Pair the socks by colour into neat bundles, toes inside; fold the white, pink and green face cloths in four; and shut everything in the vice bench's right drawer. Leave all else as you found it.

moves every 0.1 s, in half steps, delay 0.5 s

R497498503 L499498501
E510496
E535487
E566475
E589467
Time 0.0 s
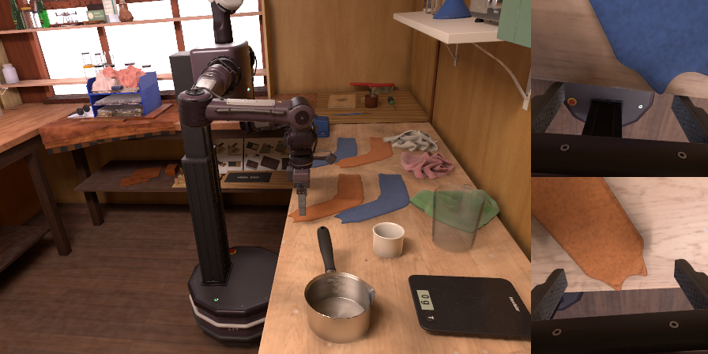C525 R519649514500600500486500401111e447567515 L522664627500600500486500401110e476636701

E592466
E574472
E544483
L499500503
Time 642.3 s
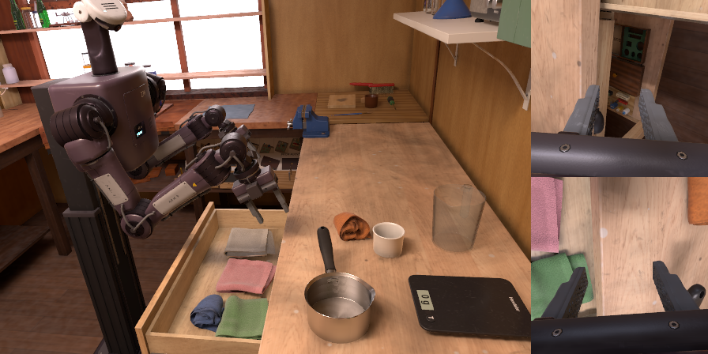C525 R498636479541591498591459495073e401638492 L481640588557582491419558512040e370638597

R567492520500496496506
R561492516500496496500
R552494515501496497500
R536498510501496497500
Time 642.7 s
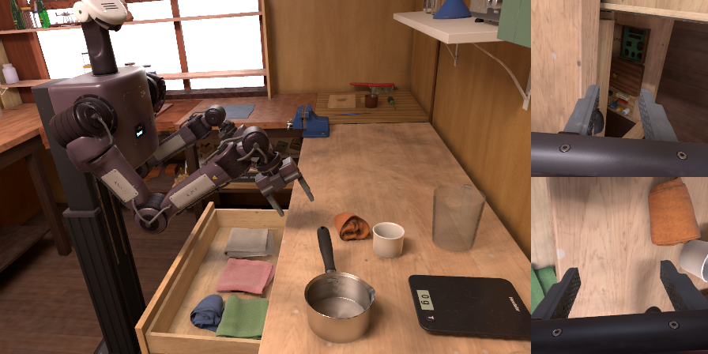C525 R516632484546589499589454498089e414632490 L481640588557582491419558512040e370638597

R519498506
R508496504
hold
hold
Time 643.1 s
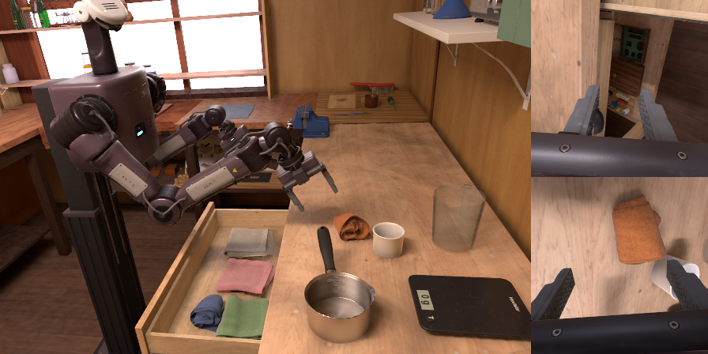C525 R530631488548588501588452501095e424625489 L481640588557582491419558512040e370638597

hold
hold
R497500499
hold
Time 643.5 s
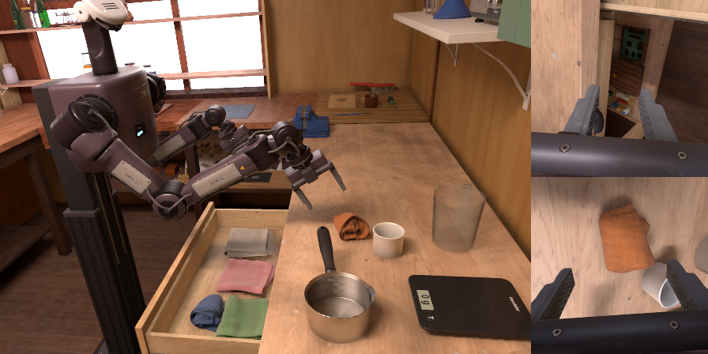C525 R533631489549587501587451502095e426623489 L481640588557582491419558512040e370638597

hold
R496498500
hold
R497498499
hold
R502500499
R506502500499498503500
R515504499500498504500
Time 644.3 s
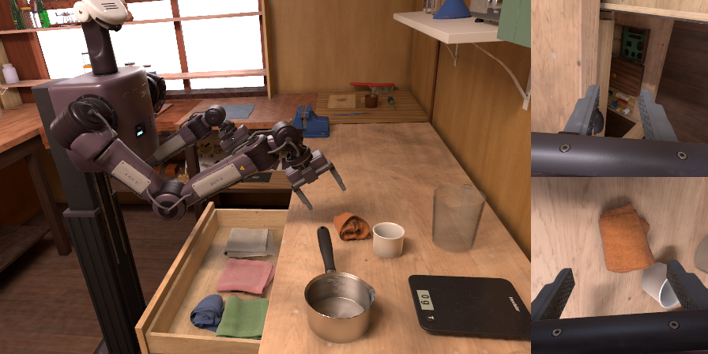C525 R533631489549587501587451502095e425624489 L481640588557582491419558512040e370638597

R523506498500496506500
R526512497499496509500
R529516498500496511500
R529520498500496511500
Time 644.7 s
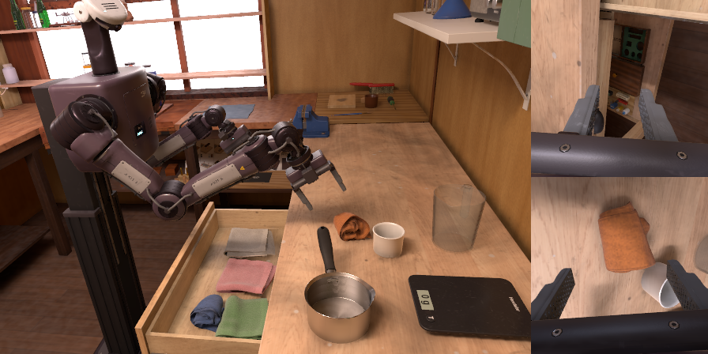C525 R534632489548588501588452502095e426623489 L481640588557582491419558512040e370638597

R525524499499494509500
R519530499499494509500
R515532499499496509500
R513534500499498509500
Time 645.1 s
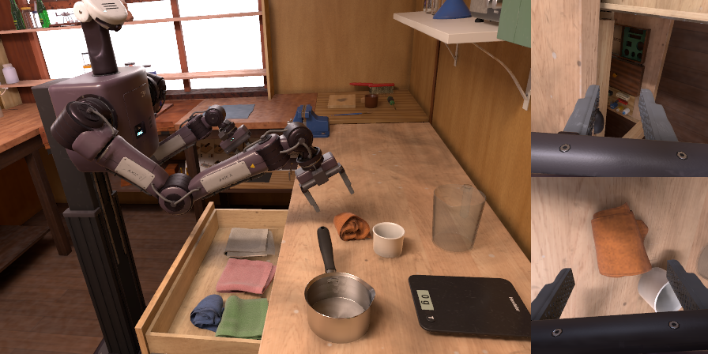C525 R539634488543590502590457505095e431619489 L481640588557582491419558512040e370638597

R511536502498498507500
R510536503498498505500
R509534501500500504500
R506532500500500504500
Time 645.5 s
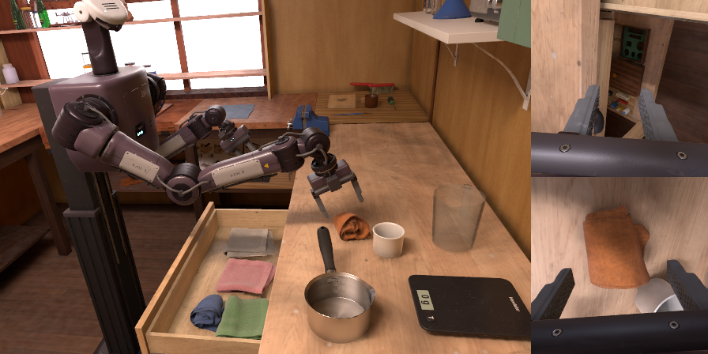C525 R546642488534594503593466509095e438609487 L481640588557582491419558512040e370638597

R503528501
R501518502501500502500
R498510501
hold
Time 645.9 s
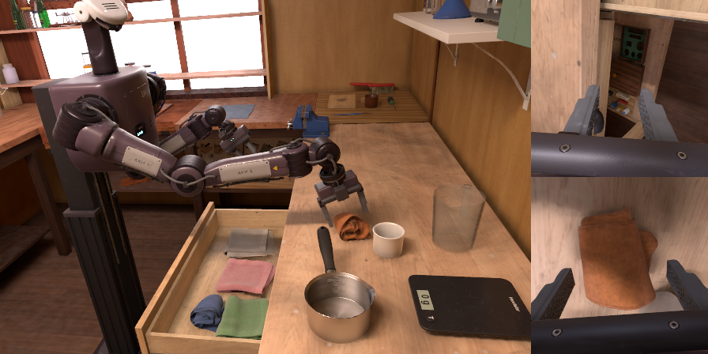C525 R549650489529596503595471510095e442603486 L481640588557582491419558512040e370638597

R496500500
hold
hold
hold
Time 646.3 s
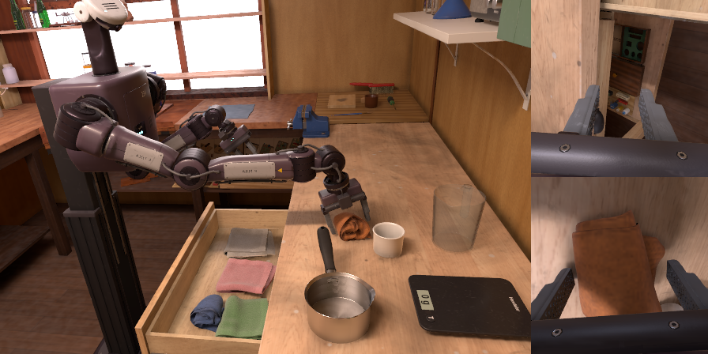C525 R550655489527596503596473510095e444599486 L481640588557582491419558512040e370638597

hold
hold
R494496500
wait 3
R496500501499500503491
R496502501499500503480
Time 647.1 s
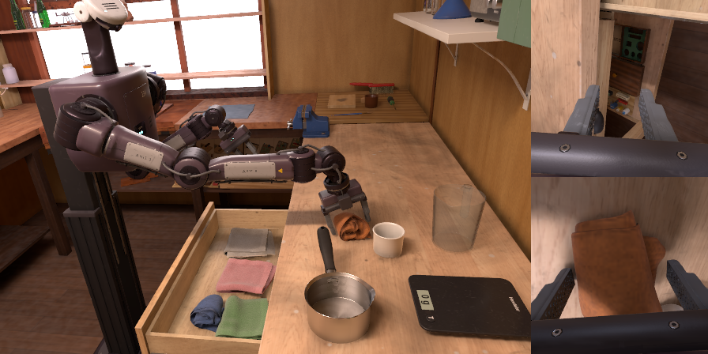C525 R550655489527596503596473510095e444600486 L481640588557582491419558512040e370638597

R494502502501500502500
R494504500501500502469
hold
R494500500500500500466
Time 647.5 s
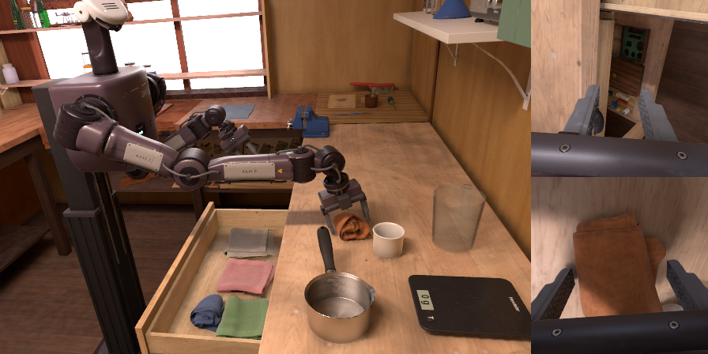C525 R550655489526596503596473510095e444599486 L481640588557582491419558512040e370638597

R494502500
R494502500500500500490
R496502500500500500490
R494502500500500500490
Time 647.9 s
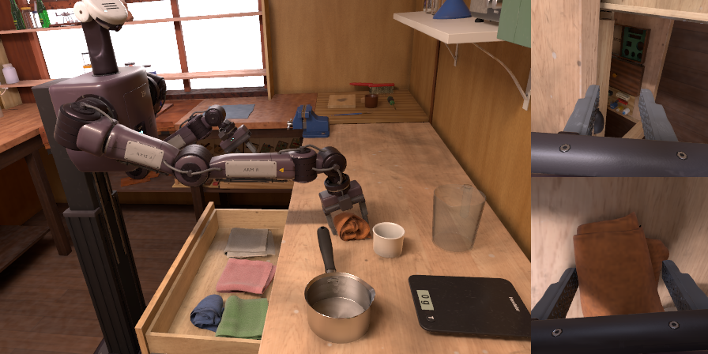C525 R550656489525597503596475510071e445598486 L481640588557582491419558512040e370638597

R494500500500500500490
R494502500500500500490
R496500500500500500490
R496500500500500500490
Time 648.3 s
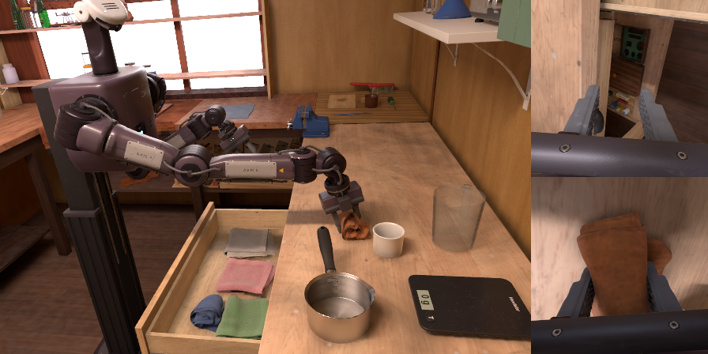C525 R549657489525597503596475510042e445598487 L481640588557582491419558512040e370638597

hold
hold
R494500500500500500490
R494500500500500500490
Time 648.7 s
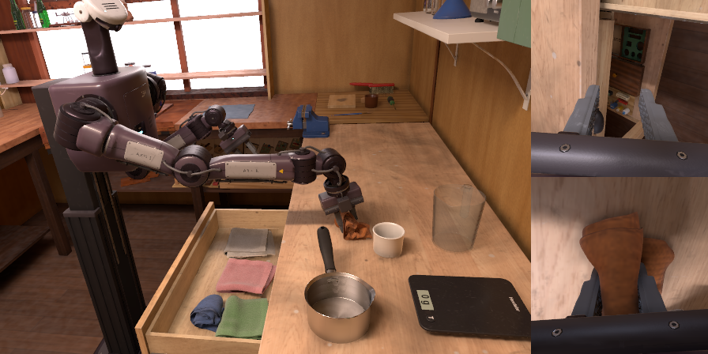C525 R549657489525597503596475510025e445598487 L481640588557582491419558512040e370638597

R496500500500500500490
R496498500500500500490
R496498500500500500490
R496500500
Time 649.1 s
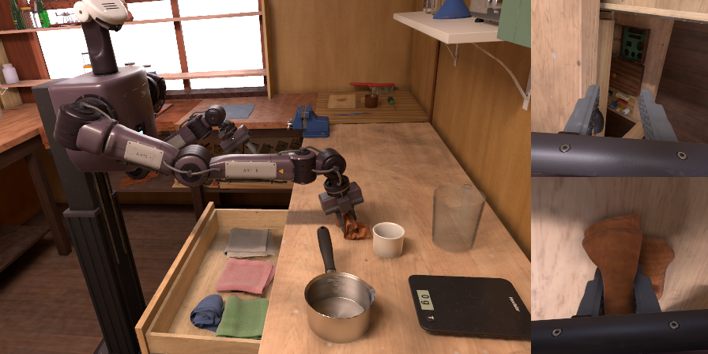C525 R549657489525597503596475510020e444598487 L481640588557582491419558512040e370638597

hold
hold
hold
hold
hold
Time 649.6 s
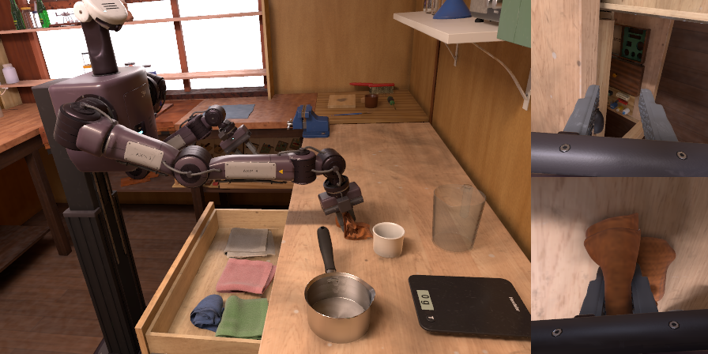C525 R549657489525597503596475510019e444598487 L481640588557582491419558512040e370638597

R496492500499500498500
R494484500500500496500
R492470501501500491500
R487456500500502489500
R482446502501502487500
R475442503503504484500
R467444504503504484500
R462450506501504487500
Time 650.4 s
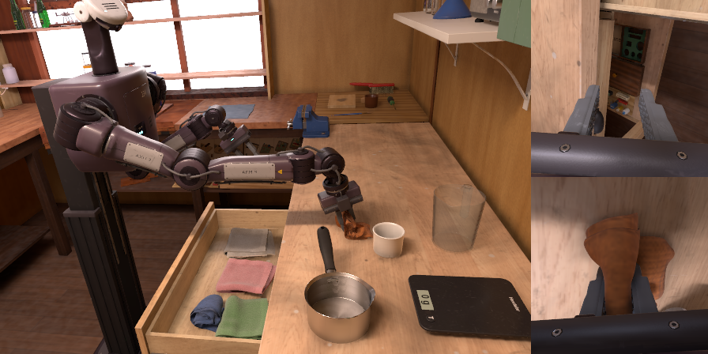C525 R548655489527596503596473510019e442604486 L481640588557582491419558512040e370638597

R455458506500506489500
R449468506500506489500
R443482506500506494500
R438494506500506500500
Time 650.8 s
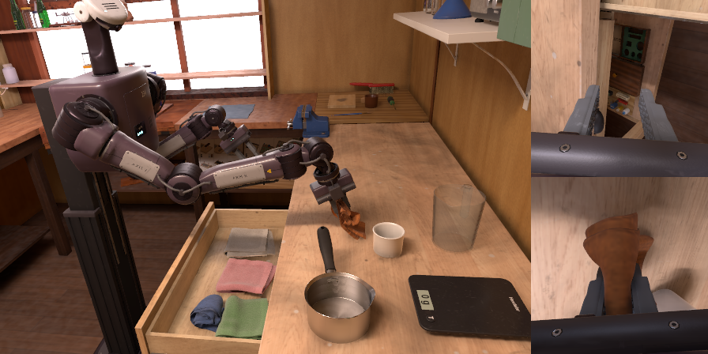C525 R544644490538593503592462507019e434615488 L481640588557582491419558512040e370638597

R437500508501506502500
R437504508501508502500
R437504508501508502500
R436504506501506502500e457526493
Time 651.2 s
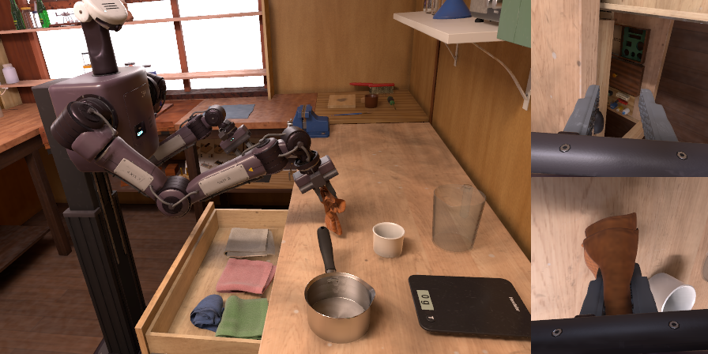C525 R534636491546589502589454504019e425624489 L481640588557582491419558512040e370638597

R436506506499506503500
R436506506500506504500
R436506506501506504500
R437508508501506504500
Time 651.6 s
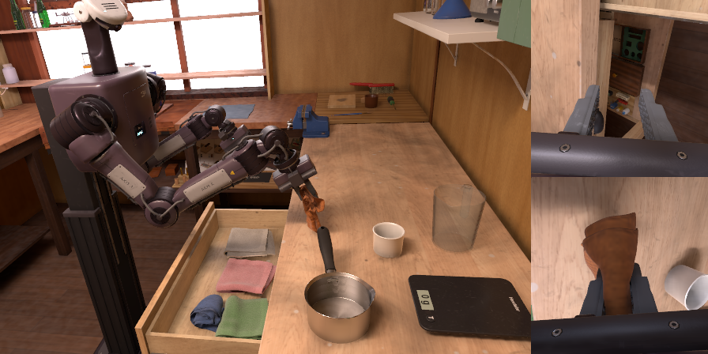C525 R522636493545589500589455500019e418629490 L481640588557582491419558512040e370638597

R437508508500506504500
R437508508500504504500
R437510508502504506500
R437514508502504506500
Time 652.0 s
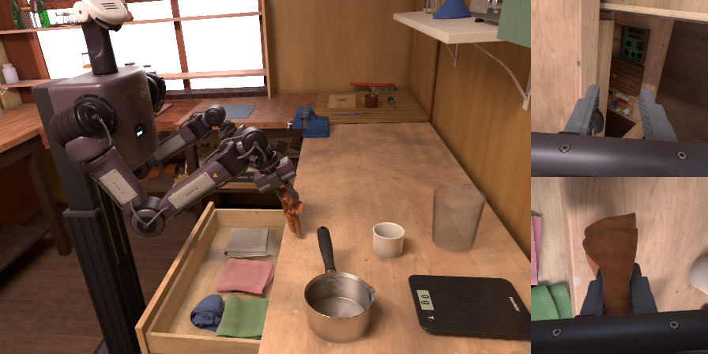C525 R508637494543590497590457496019e408635488 L481640588557582491419558512040e370638597

R439520508500504506500
R441526507502504510500
R443534506502504512500
R447538507502504512500
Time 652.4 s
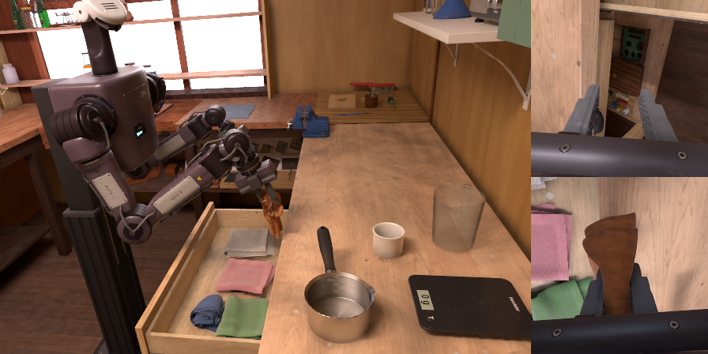C525 R494639496540591496591459492019e398639486 L481640588557582491419558512040e370638597

R449542506500504513500
R452544507500504513500
R455546506503502514500
R457548505503502514500
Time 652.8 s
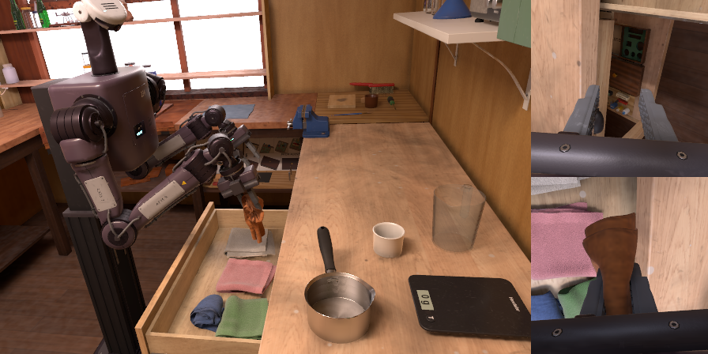C525 R479645498534594496593466489019e384641485 L481640588557582491419558512040e370638597

R457550505503502514500
R459550504502502516500
R465546504501502515500
R472540504502502512500
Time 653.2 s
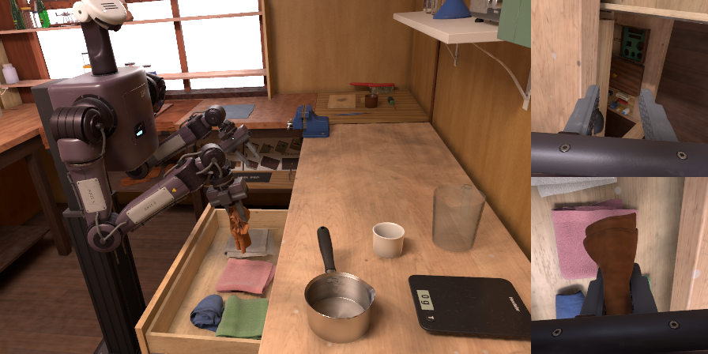C525 R470653499526596496596473487018e377642484 L481640588557582491419558512040e371638597

R479528501501500508500
R485516501500500506500
hold
R498500501
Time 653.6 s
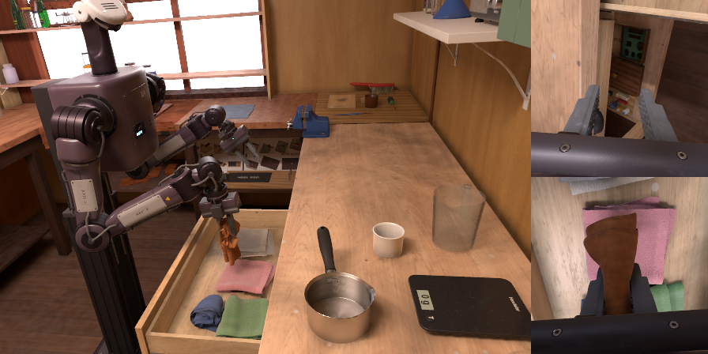C525 R460666501514599498598486485018e368641485 L481640588557582491419558512040e371638597

hold
hold
hold
hold
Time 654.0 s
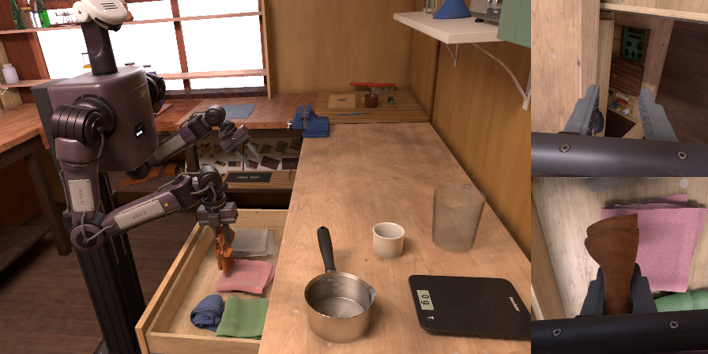C525 R456671501509600498598491485018e366641486 L481640588557582491419558512040e371638597

hold
R500500500
hold
hold
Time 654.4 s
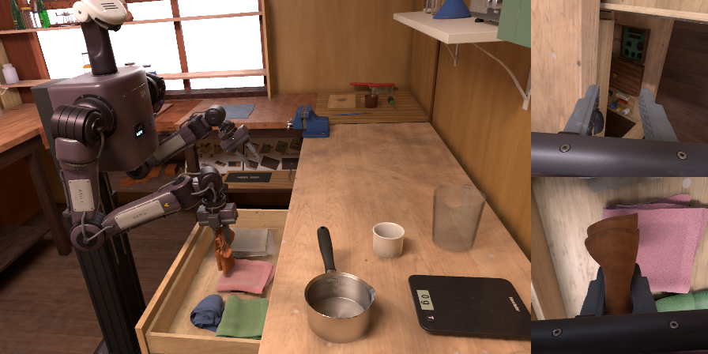C525 R456671501508600498599492485018e366641486 L481640588557582491419558512040e371638597

hold
hold
hold
hold
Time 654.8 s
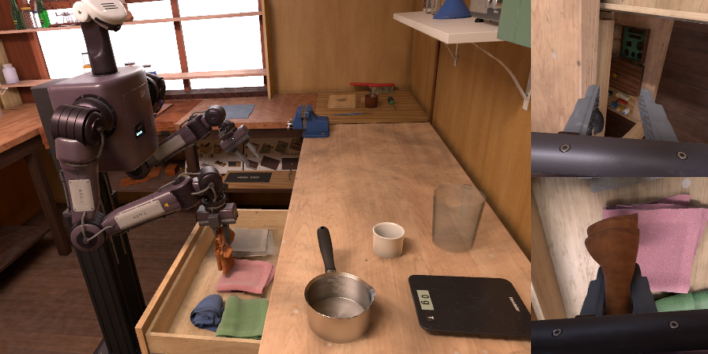C525 R457671501508600498598491485018e366641486 L481640588557582491419558512040e371638597

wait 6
R496502500501500502500
R494508500501500504500
R488518502503502508500
R484524504502502510500
R482526504502500512500
R480524503502500512500
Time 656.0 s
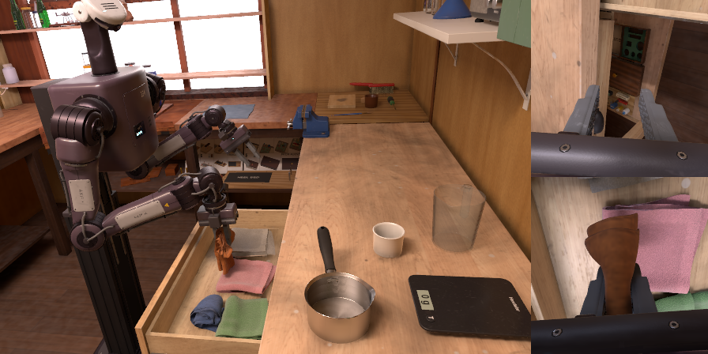C525 R457671501508600498599492485018e366641486 L481640588557582491419558512040e371638597

R477524502502500510500
R477524502502500510500
R477524502502500510500
R477522502501500508500
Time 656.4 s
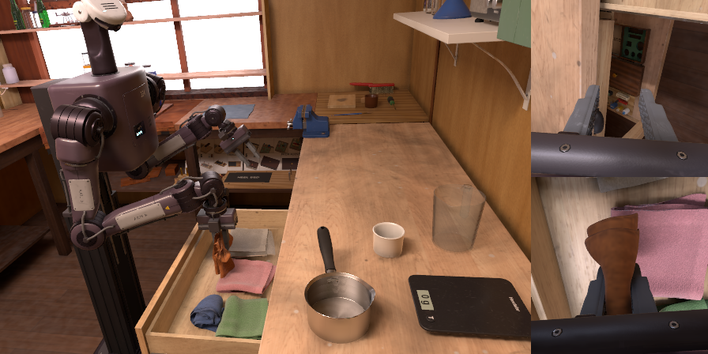C525 R454677502501600500599499485018e366641488 L481640588557582491419558512040e371638597

R475522503501500508500
R474522503502500510500
R474520503502500510500
R475520503502500510500
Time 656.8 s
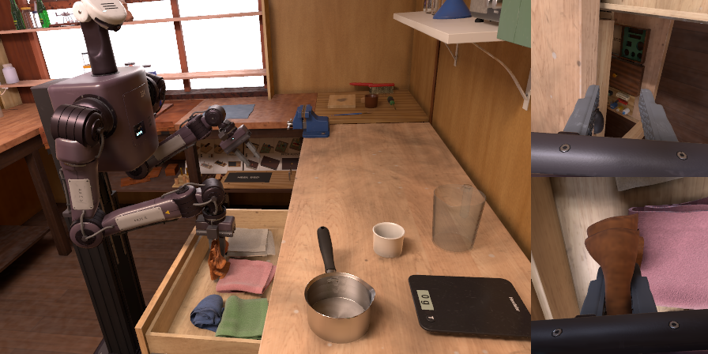C525 R450682502494600501599506485018e364641490 L481640588557582491419558512040e371638597

R475520503502500510500
R475520503502500510500
R475520503502500510500
R475520503502500510500
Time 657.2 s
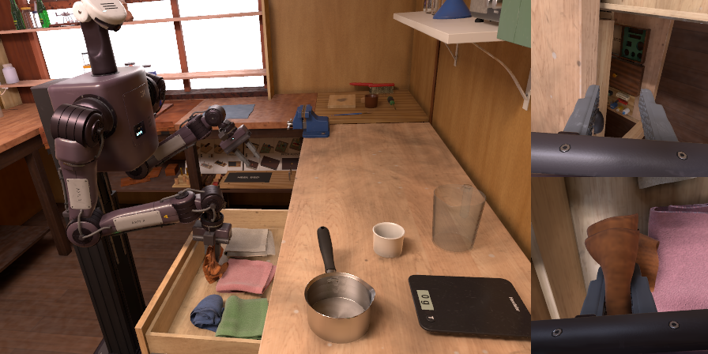C525 R445687503488599502598512485018e362640491 L481640588557582491419558512040e371638597

R482516502
R490508502501500504500
R494504500
hold
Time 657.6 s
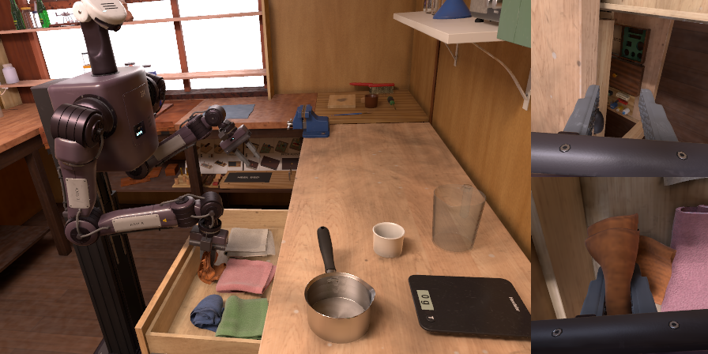C525 R439692503480598503597521485018e360640493 L481640588557582491419558512040e371638597

hold
hold
hold
hold
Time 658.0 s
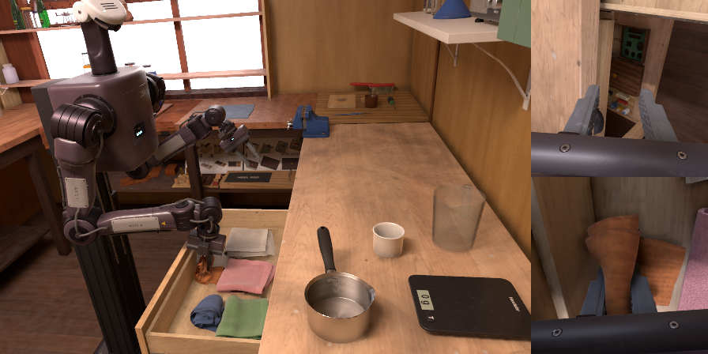C525 R436695504477597504596524485018e359640493 L481640588557582491419558512040e371638597

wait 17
R502498499499502503510
R506500498498502501515
R508500499
R508498499499500496524
R508496499500500494500
R508494499499500492519
